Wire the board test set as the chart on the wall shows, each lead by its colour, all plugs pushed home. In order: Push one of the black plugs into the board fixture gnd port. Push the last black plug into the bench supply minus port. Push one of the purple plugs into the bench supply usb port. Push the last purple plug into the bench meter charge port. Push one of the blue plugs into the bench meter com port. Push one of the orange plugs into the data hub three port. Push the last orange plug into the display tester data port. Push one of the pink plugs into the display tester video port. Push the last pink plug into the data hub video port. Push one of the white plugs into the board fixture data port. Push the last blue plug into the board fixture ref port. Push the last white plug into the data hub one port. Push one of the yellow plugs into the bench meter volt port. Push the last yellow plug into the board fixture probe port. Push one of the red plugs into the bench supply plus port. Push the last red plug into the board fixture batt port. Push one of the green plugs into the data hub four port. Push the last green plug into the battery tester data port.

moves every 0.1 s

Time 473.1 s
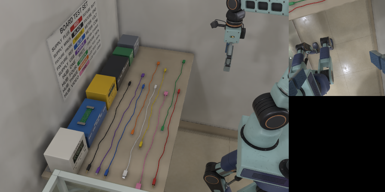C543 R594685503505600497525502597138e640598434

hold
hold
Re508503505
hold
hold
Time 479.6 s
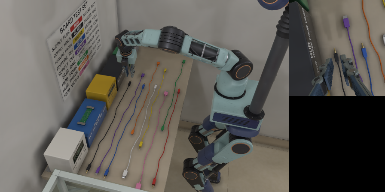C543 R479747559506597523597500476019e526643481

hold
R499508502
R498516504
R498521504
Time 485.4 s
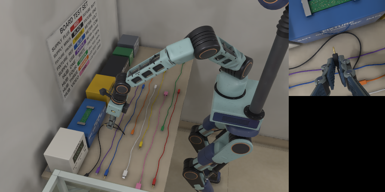C543 R462746462475597508528500596011e551629452

R489526487
R488521499499500501500
R487510503
R492502503
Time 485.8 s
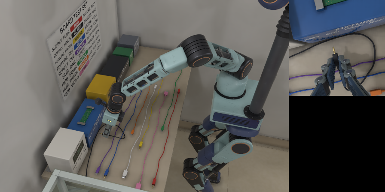C543 R457755456475597506524500597011e545636451

hold
hold
hold
hold
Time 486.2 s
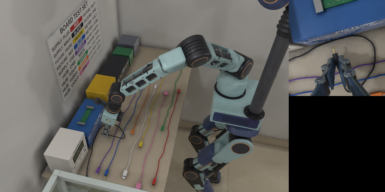C543 R456755457474596506524501597011e545636451

R500500500
hold
R496501503
R488501508
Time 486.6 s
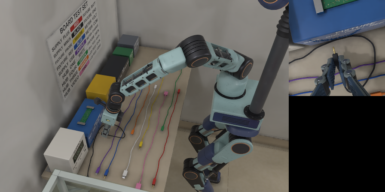C543 R455755457474596506524500597011e545636451

R486501510
hold
hold
hold
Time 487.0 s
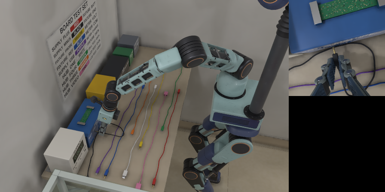C543 R451755460474596506524501597011e542638453

R499500500501500500500
hold
R500500500
hold
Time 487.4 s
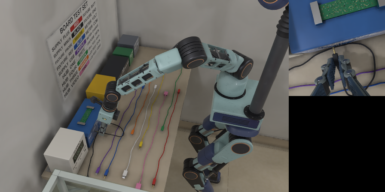C543 R451755460474596507524500597011e542639452

R499500500
R496500501
R494500502
R493500502
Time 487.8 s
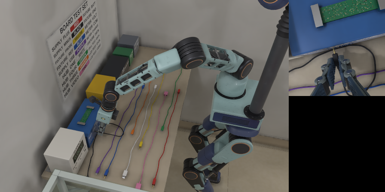C543 R450755460475597507524500597011e541639453

R492500502
R493500502
R493501502
R494501502
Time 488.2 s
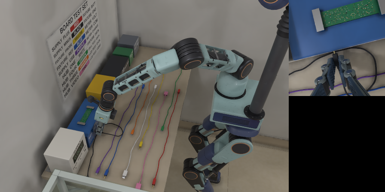C543 R448755461475597507524500597011e540641454

R493501502
R492501502
R492501502
R491501502
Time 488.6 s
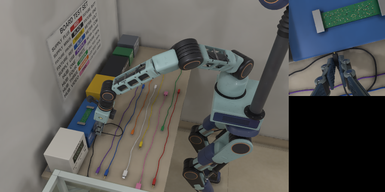C543 R448755461476597507524499597011e539641454

R491501503
R492501502
R493501502
hold
hold
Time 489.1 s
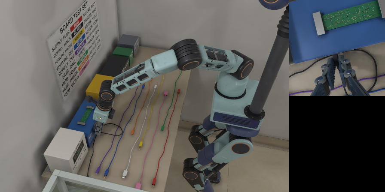C543 R447755461476597507524499597011e538642454

R496501501
R499501501500500502511
hold
R500501500
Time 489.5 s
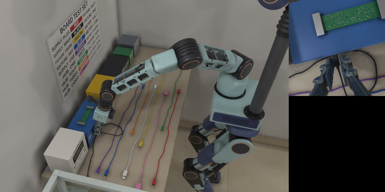C543 R446755461475597507524500597017e539641454

hold
R501498499
R502488499
R505477496500498500500
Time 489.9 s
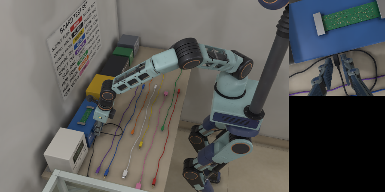C543 R447754461474596507524500597022e540640454

R508473485500490501500
R509476475501481501497
R508484469501476501500
R506491469500474502500
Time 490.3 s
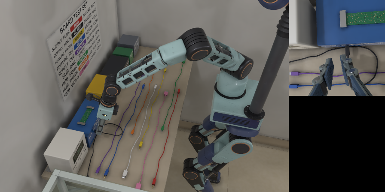C543 R450743451472596500500500600019e545631456

R505496470500472502500
R504498471499472502500
R502500471499472502500
R500501472499472502500
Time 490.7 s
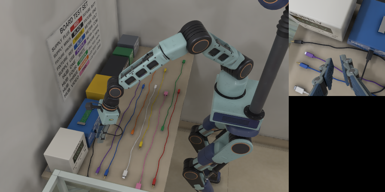C543 R452742439471595487459499591019e545628462

R498502472498471502500e487506513
R496504473498472501500e484510513
R494505473498472501500e481515513
R492506473498472501500e479520512
